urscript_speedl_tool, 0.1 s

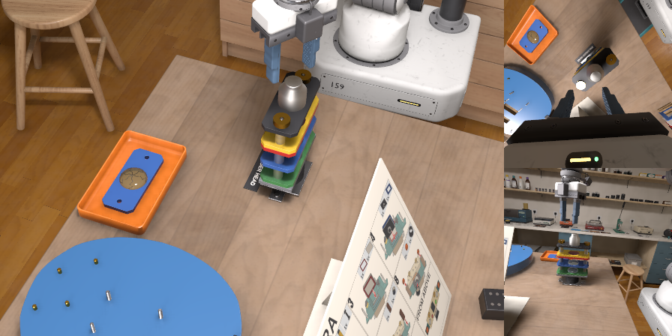R 67 734 812, 0 100 -1, 84 0 54, 52. Camera 1011, 1 76 64, 100 -2 0

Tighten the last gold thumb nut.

speedl(in_tool([0.098, 0.156, -0.059, -0.05, 0.05, 0.00]), a=5)
rq_move(41)
